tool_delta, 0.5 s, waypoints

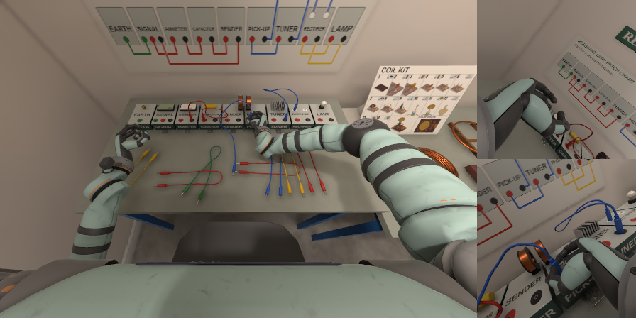R 49 516 525, -69 27 68, 70 -1 71, 0, tips 16 30 89, 16 46 91, 5 38 52. L -290 378 330, 65 0 76, 76 0 -65, 11, tips 15 -23 90, 14 -57 91, 5 -37 62. Base. Head 0 55. Camera 578, 0 86 50, 100 0 0

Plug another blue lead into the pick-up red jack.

R481500505500499501500t502518490i504481484m500500500 L500499500500500500501t500500500i499499500m500500499 B501500500 E500499
